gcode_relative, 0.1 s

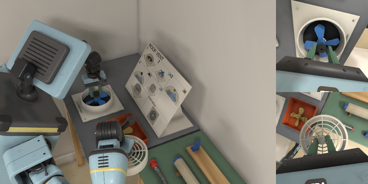R 379 -292 183, 37 23 -90, 50 -86 -1, 27. L 463 192 67, -1 0 -100, -99 15 1, 36. Base. Camera 46 -972 1118, 38 66 -65, 86 -50 -1

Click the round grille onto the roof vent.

T1 G91 G1 X0.0 Y0.0 Z0.0 A0.0 B0.0 C0.0 S15.9
T2 G91 G1 X-0.5 Y0.3 Z0.1 A0.0 B-0.3 C3.5 S36.1
